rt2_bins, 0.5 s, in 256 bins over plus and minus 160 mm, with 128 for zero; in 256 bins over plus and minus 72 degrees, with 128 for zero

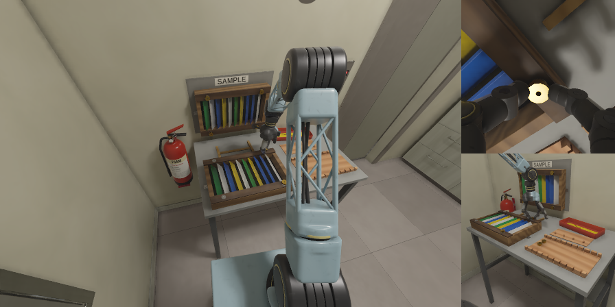R 751 -134 85, 0 0 -100, 80 -60 0, 19, tips 0 -22 176, 30 100 175, 0 20 177, -30 96 176. Base. Camera 22 192 796, 71 -10 -70, -15 -99 0

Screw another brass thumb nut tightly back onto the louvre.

0 128 128 129 128 128 127 220 128 103 139 128 128 128 128 163 148 128 128 128 128 128 128
